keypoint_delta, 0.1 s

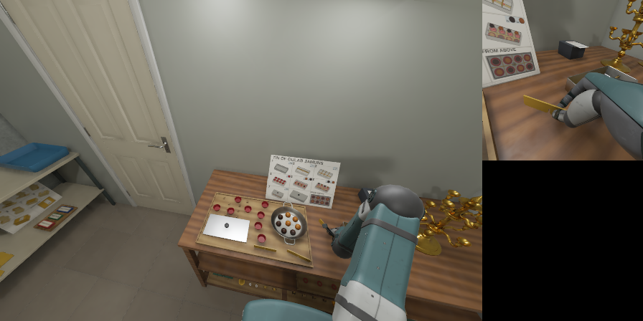R 484 849 442, -14 85 51, 94 -4 34, 0, tips 16 40 123, 16 54 125, 7 44 65. Base. Camera 890, 0 63 78, 100 0 0

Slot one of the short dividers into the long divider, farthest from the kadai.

R499505499502501500502500500t501503499i501496499m500500500 B500500500
